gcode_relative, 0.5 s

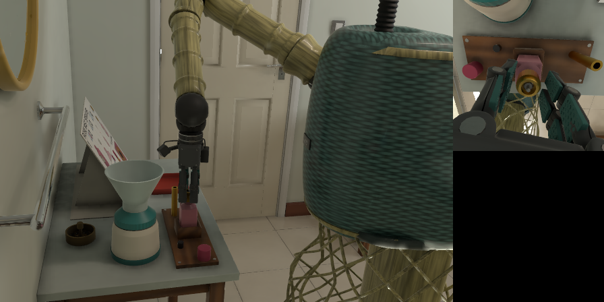R 492 -56 138, 0 -1 -100, -9 -100 1, 45. Camera 527 1056 678, -11 -93 -35, -99 9 6

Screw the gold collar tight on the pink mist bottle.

G91 G1 X0.1 Y-0.5 Z-0.7 A0.5 B0.1 C54.8 S44.6
